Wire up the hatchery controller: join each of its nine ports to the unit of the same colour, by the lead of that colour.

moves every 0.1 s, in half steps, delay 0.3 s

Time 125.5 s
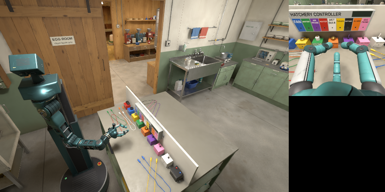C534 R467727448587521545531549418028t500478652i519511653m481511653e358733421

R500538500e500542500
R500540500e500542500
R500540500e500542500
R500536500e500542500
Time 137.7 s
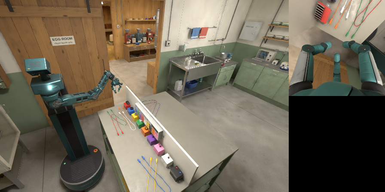C534 R426705577500600500413500452036t500474652i523513653m477513653e376690531

R500564500
R501592498
R499604502
R496612505
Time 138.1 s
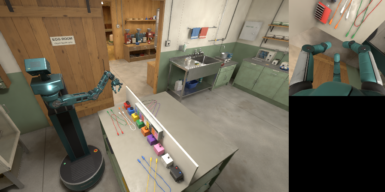C534 R426707577500600500412500452036t500474652i523513653m477513653e376691531

R496610505
R499596502
R498578499
R498544499
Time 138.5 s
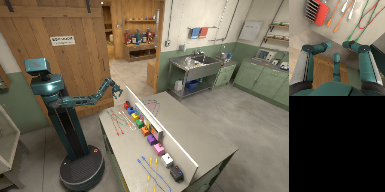C534 R425732578500600500412500452036t500474652i523513653m477513653e371707526

R499516502
hold
R500498500
hold
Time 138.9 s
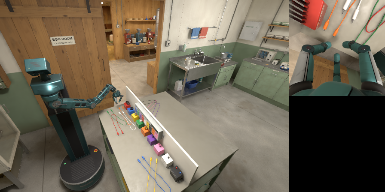C534 R425745578500600500412500452036t500474652i523513653m477513653e369712524

hold
hold
hold
R501512498
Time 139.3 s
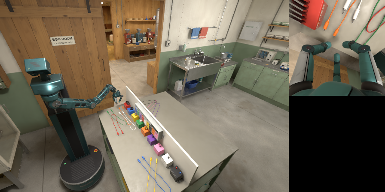C534 R425745578500600500412500452036t500474652i523513653m477513653e369712524

R507526495
R512546492
R513558490500502500500
R512564492498504499500
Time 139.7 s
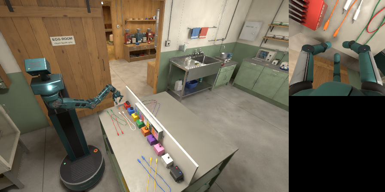C534 R426748578500600500412500452036t500474652i523513653m477513653e369713523

R511558493
R507548495
R504538495
R501526498
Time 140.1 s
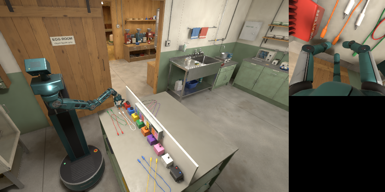C534 R429760576500600499412500453036t500474652i523513653m477513653e368716521

R500518500
R500512500
R500510500
R500508500
